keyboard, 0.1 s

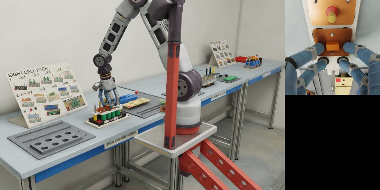R -167 479 1423, 12 98 13, -75 0 66, 33, tips 18 -22 146, 18 27 146, -18 19 147, -18 -20 147. Base. Camera 1430, 0 29 96, 100 -1 0

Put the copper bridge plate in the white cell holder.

> x5
